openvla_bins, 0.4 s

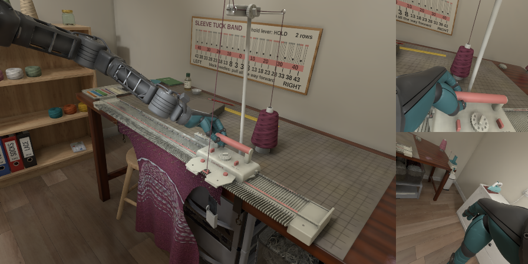R -292 231 -17, -5 90 43, 100 8 -4, 96, tips 15 -12 123, 21 106 124, 4 106 125, -13 107 122. L 78 34 829, 56 82 -12, -61 32 -72, 0, tips 13 -44 122, 18 -56 124, 4 -53 125, -13 -65 121. Base. Camera 1224, 6 -90 -43

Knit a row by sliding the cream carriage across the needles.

128 128 128 128 128 128 255 128 128 128 128 128 128 128 128 128 128 128 128 73 100 178 128 128 128 0 128 128 128 128 128 128 128 128 128 128 128 128 128 128 128
